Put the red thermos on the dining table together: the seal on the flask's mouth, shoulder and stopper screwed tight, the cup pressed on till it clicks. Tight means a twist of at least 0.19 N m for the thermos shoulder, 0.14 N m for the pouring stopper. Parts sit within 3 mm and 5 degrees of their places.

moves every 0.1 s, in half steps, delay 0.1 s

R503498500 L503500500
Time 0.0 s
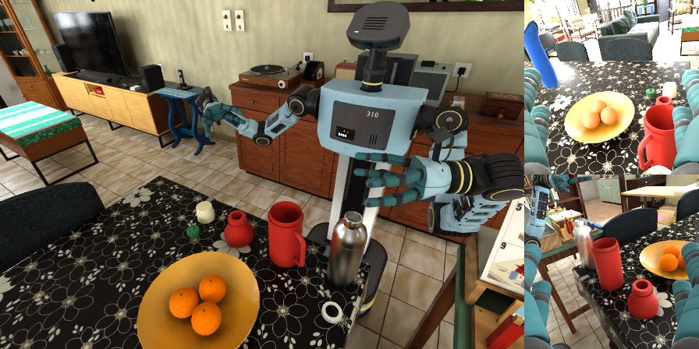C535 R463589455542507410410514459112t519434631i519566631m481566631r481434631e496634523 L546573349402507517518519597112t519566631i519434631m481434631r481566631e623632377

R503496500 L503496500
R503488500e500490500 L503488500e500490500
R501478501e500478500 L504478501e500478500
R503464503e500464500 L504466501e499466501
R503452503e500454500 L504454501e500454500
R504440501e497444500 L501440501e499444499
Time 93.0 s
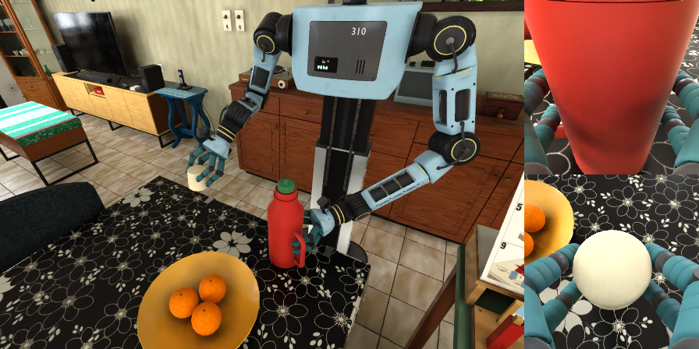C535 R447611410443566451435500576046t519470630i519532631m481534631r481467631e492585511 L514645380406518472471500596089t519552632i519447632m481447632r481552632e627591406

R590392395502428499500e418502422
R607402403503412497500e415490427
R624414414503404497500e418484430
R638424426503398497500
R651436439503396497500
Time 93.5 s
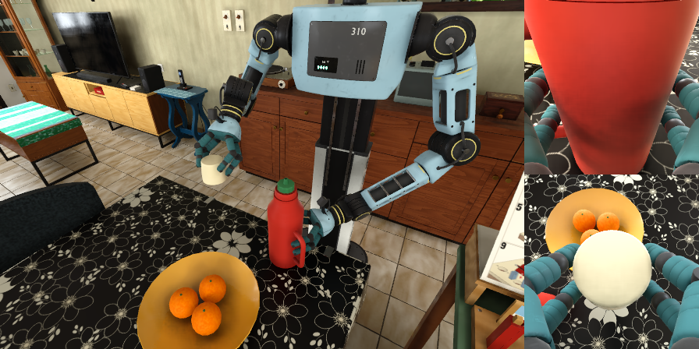C535 R467590388474568431406499535046t519470630i519532631m481534631r481467631e477586496 L514645380406518472471500596089t519552632i519447632m481447632r481552632e627591406

R660446452504398499500
R664460467504408499500
R664474483502418499500
R645492491502434499500
R611512494502452499500
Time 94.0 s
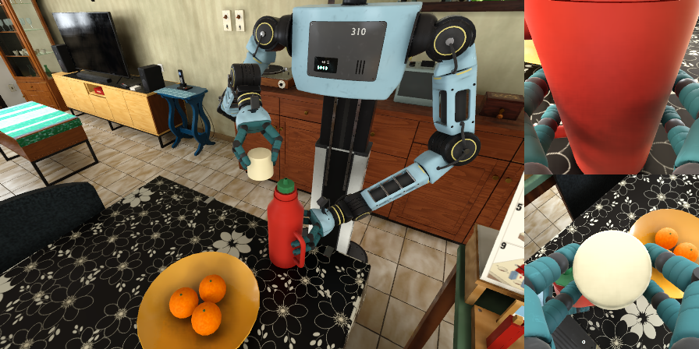C535 R498581380517570431403499475046t519470630i519532631m481534631r481467631e469584481 L514645380406518472471500596089t519552632i519447632m481447632r481552632e627591406

R574522496502470499500
hold
hold
hold
R504500502
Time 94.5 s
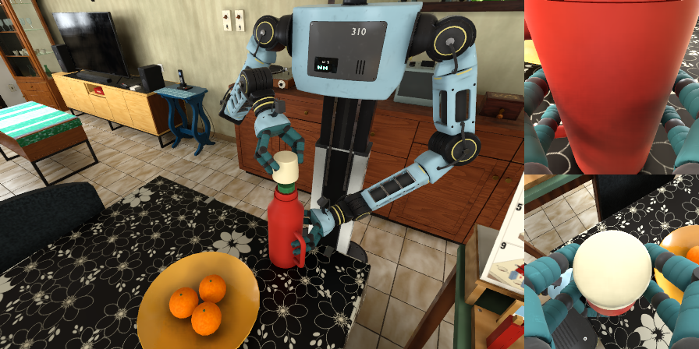C535 R510584379528570435409499459046t519470630i519532631m481534631r481467631e471585476 L514645380406518472471500596089t519552632i519447632m481447632r481552632e627591406

hold
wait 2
R502522499
R503544497
R503558497
R502560499
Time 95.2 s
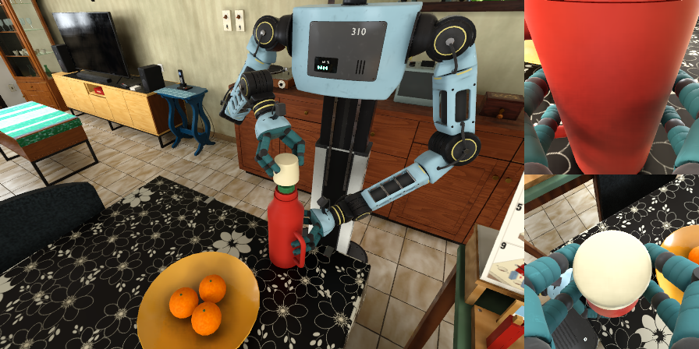C535 R510587379529570435409500459046t519470630i519532631m481534631r481467631e471586477 L514645380406518472471500596089t519552632i519447632m481447632r481552632e627591406

R501552502
R501548502501500502500t499522494i500461484m500458483
R501542502
R501540502
R501526502
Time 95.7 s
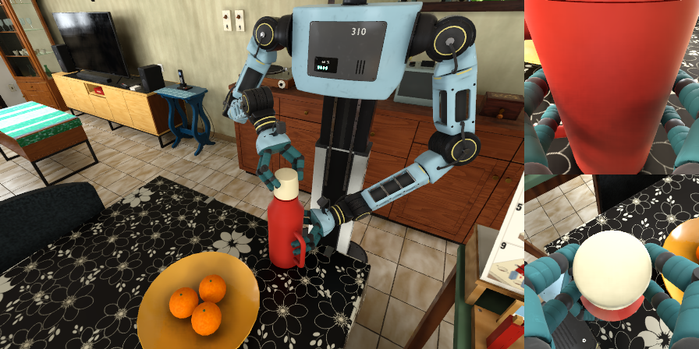C535 R510596379529571436409500459046t519470630i519532631m481534631r481467631e473587482 L514645380406518472471500596089t519552632i519447632m481447632r481552632e627591406

hold
R502514499t500524493r500541484
R502508499
R502502499
R502496499
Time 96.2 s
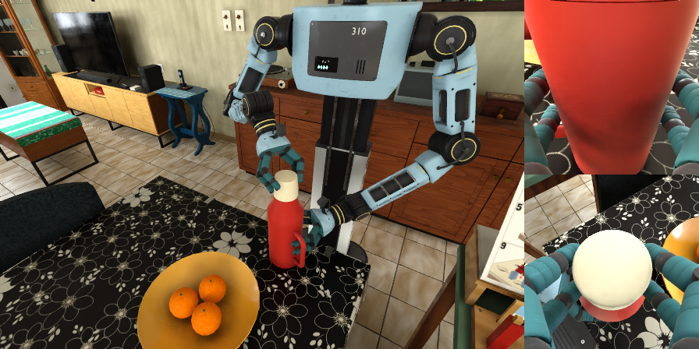C535 R510598379529570435409499459046t519470630i519532630m481534631r481467631e473586483 L514645380406518472471500596089t519552632i519447632m481447632r481552632e627591405

R502496499
hold
hold
hold
R501494502
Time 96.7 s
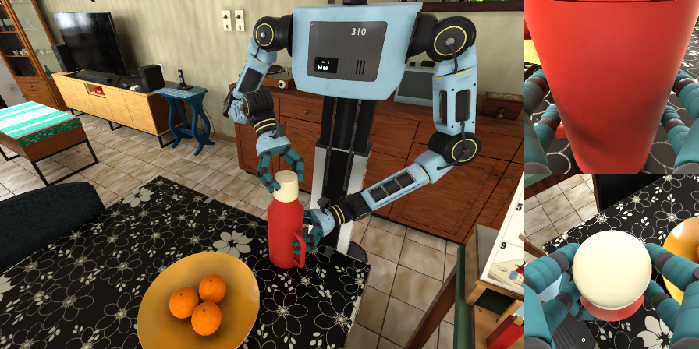C535 R510598379529571436409499459046t519470630i519531630m481534631r481466631e473587482 L514645380406518472471500596089t519552632i519447632m481447632r481552632e627591406

hold
Rt499523493i500462485m500459484
hold
R503494503
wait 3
Rt500512497i500479495m500477495r500522495 Lt500483501i500525501m500524501r500477501
R501494502t501500500i500501500m500499500r500499500 Lt499500500i500501500m500499500r500501500
Rt500498500i500502500m500502500r500498500 L503500503t500502500i500498500m500498500r500502500
Rt500497500i500504500m500504500r500496500 Lt500504500i500497500m500497500r500504500
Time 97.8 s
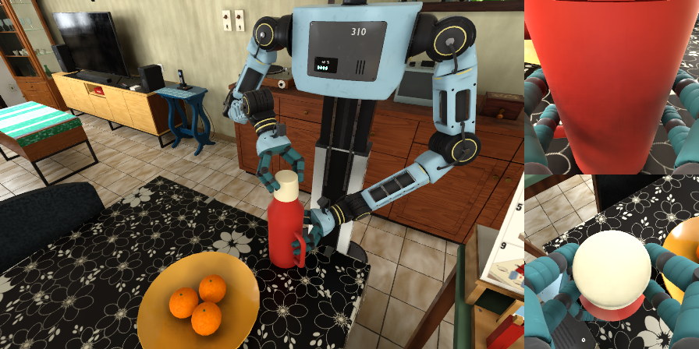C535 R510597378528571436409499459050t520468630i519533631m481536631r481465631e473587482 L514645380406518472471500596092t519553631i519445631m481445632r481554632e627591406

Rt499489500i500510500m500510500r500491500 Lt500511500i500491500m500491500r500510500
Rt499481501i500518500m500519500r500480500 Lt500513500i500490500m500490500r500511500
Rm500513500r500486500 Lt500508500i500493500
Rr500492500
Ri500504500r500499500
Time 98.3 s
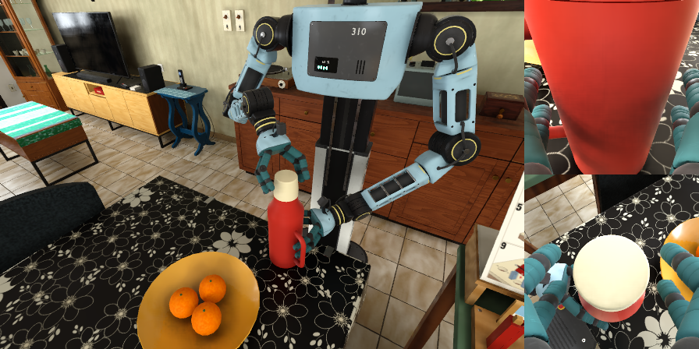C535 R510597379529571436409500459081t519451631i519548631m481551631r481449631e473587482 L514645380406517472471500596112t519567631i519434631m481435632r481565632e627591406

hold
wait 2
L518494506
L544484513
L576474523
L599464530
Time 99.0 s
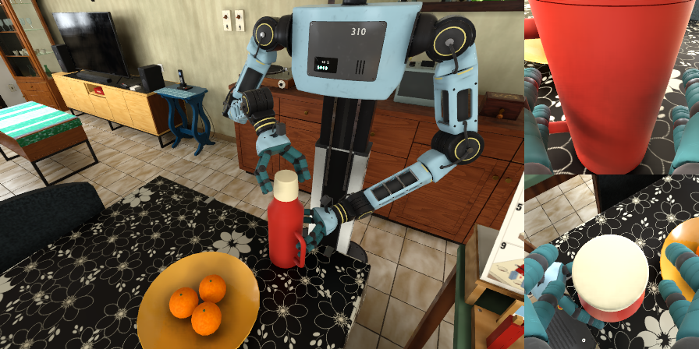C535 R510597378529571436409500459088t518448631i519552631m481552631r481448631e473587482 L517644381406518472471500596112t519567632i519434631m481434632r481566632e629591406

R501482507 L605462533
R496452514 L596464530
R477428526 L571472524
R448418540e455468514 L544482516
R417428550e445458540
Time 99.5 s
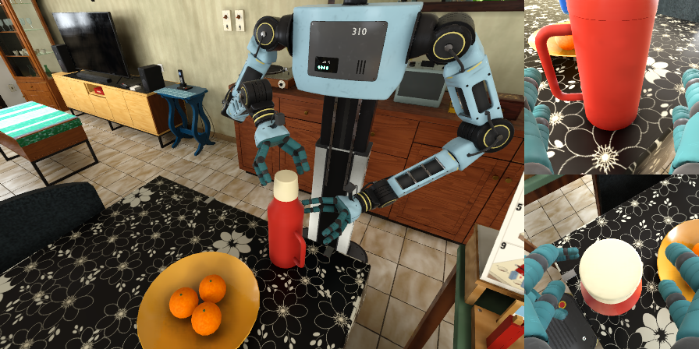C535 R509590381528571435409499459088t518448631i519552631m481552631r481448631e472586481 L535638386406518472471500596112t519567632i519434631m481434632r481566632e647583409

R396444556e445452563
R399460554
R420472550
R446480539 L501498502
R473488524
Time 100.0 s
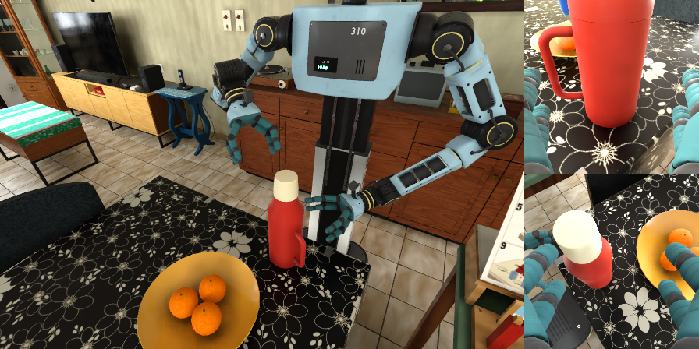C535 R492581389529571435409500459088t518448631i519552631m481552631r481448631e463578491 L536637387406518472471500596112t519567632i519434631m481434632r481566632e649582409

hold
hold
hold
hold
hold
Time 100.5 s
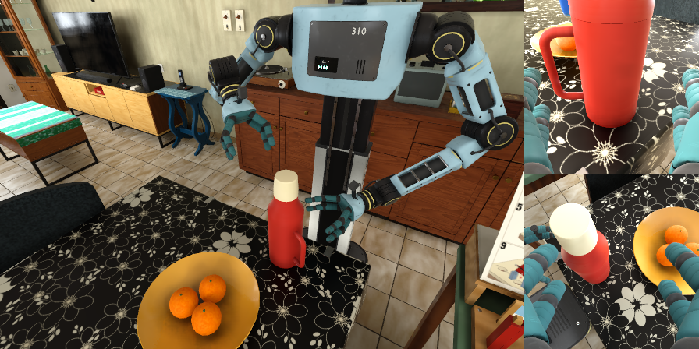C535 R489580392529571435409500459088t518448631i519552631m481552631r481448631e462576494 L536637386406517472471500596112t519567632i519434631m481434632r481566632e649582409

hold
hold
hold
hold
hold
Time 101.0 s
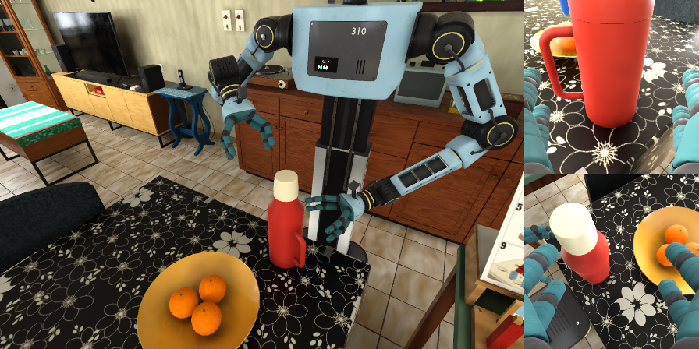C535 R489580392529571436409500459088t518448631i519552631m481552631r481448631e462576494 L536637387406517472471500596112t519567632i519434631m481434632r481566632e649582409

done
